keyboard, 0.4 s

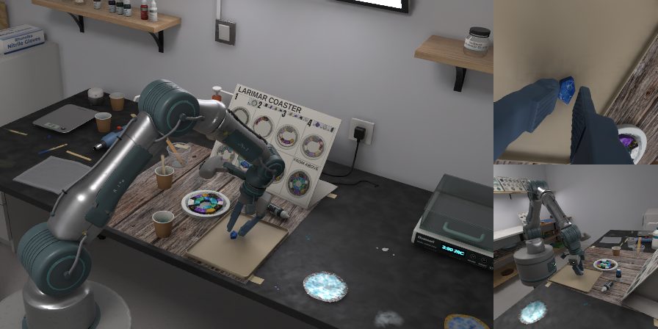R 15 998 1418, -33 94 9, -90 -34 27, 19. Base. Camera 1034, 3 49 87, 100 -5 0

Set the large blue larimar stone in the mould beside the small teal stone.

> d1 f1 s2
